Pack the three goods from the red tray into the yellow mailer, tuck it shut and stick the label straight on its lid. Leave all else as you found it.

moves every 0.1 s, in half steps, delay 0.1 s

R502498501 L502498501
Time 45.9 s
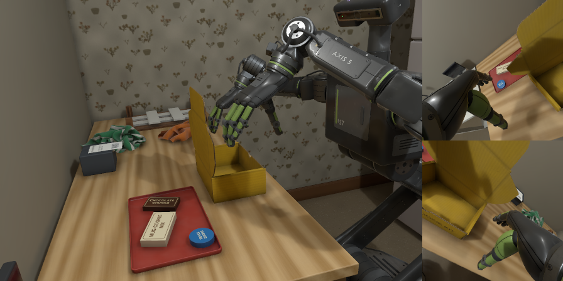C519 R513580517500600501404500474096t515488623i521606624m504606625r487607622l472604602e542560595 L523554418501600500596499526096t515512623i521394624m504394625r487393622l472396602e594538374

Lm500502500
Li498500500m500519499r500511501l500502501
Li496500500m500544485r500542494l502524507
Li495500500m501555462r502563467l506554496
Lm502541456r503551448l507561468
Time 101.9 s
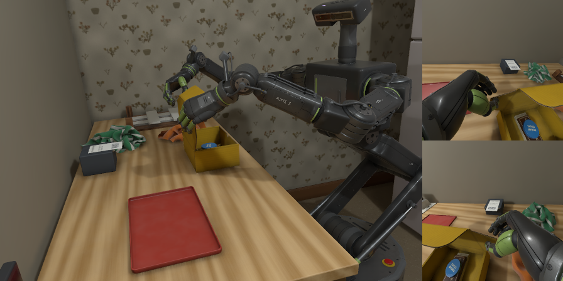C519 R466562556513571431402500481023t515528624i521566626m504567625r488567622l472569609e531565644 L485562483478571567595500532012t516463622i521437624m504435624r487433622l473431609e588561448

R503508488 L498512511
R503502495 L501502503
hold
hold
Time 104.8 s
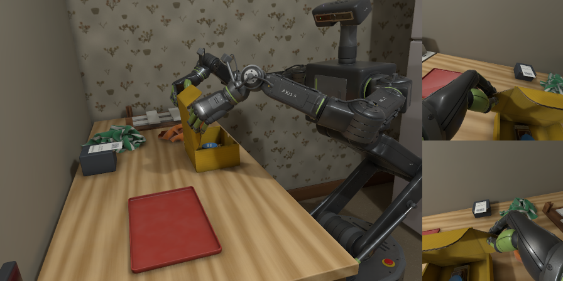C519 R468563555484571431402499521000t515540624i520552625m505553625r487554623l472550609e531564645 L486564485453571553575500566000t515461624i521450625m504448625r487448622l473451610e592559444

R518500498500540500500r501492496 L515500510501460498500
R520502499499538497500 L517502511501460498500
R522504495499538497500 L517504514501462498500i498517492m500508495r502508496
R526506493501538498500 L519506518500464500500
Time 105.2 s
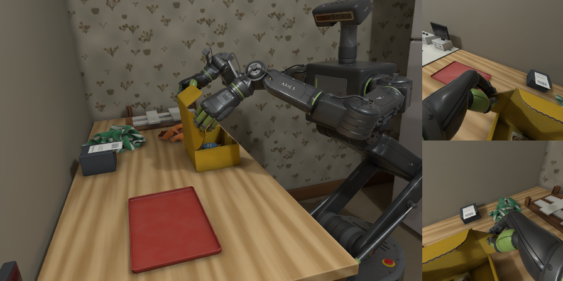C519 R471563555466570438412499548000t514540624i520551625m505554625r487555623l472550609e527564638 L489564487440571537553500585000t515462624i521450625m504448625r487447623l473451609e589558448

R530508491499532502500 L522508522501468503500
R534510489497524505500 L522510524501474506500
R534512484497516508500 L521510530500484507500
R535512480497510508500 L520512535501492510500e490504508
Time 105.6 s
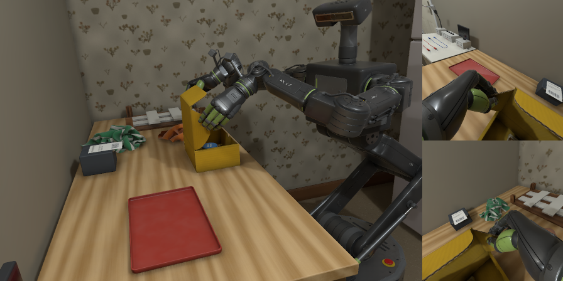C519 R477564554450567446425497566000t515540624i520552625m505553625r487554622l472550609e525564632 L493564490430568523533503594000t515461624i521450625m503448624r488447622l473451609e585558451

R534514474498504511500 L517512540499496512500r501506497
R531514470498498511500e495508485 L513514542497500512500
R529516467498496511500i499478490m500494497r500499499e495506478 L507514543498502511500i498521490r500501500
R526516464498496511500t502530484i499478490r500501501 L506514542498504511500i498521490m501506497
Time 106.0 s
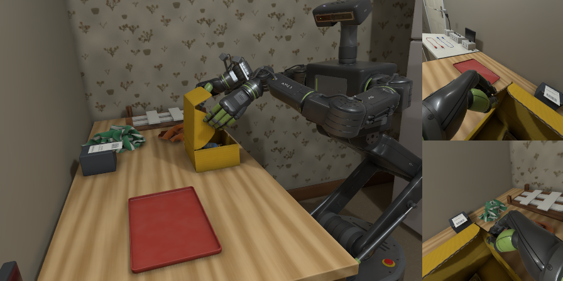C519 R483565550441561447428492569000t517541624i520556626m505552624r488548619l472550609e524566628 L497566496423561518529508596000t517460624i521446627m503450623r489453619l473451609e584559453

R528520465498494511500t500529485m500494497r500501501 L506518542496506509500
R528524468499492509500t501529484m500492496 L510522540496508509500t500472486r500501499
R525530473498492506500 L510528533499508509500t498475488m502509496
R521534475498490506500 L510534525500510507500t500472485m502508496
